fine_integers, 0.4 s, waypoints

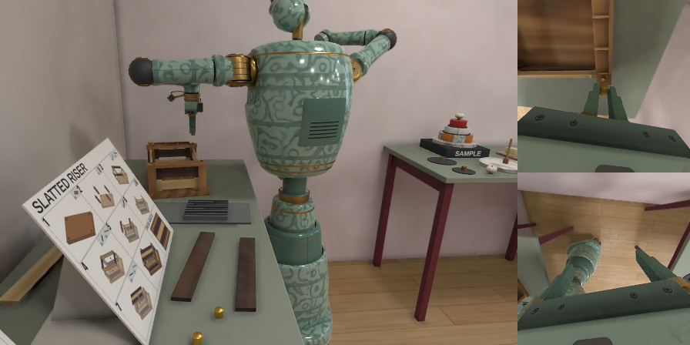R 361 -343 372, 0 -1 -100, -1 -100 1, 110. L 306 332 185, 0 0 -100, 92 -39 0, 16. Base. Camera -1149 740 485, 85 -43 -31, -44 -90 4
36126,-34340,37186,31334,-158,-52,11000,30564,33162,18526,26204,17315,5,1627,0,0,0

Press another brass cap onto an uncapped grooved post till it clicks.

36129,-34323,37181,31332,-158,-57,11000,30447,33295,15518,26197,17318,21,0,-1,0,-4
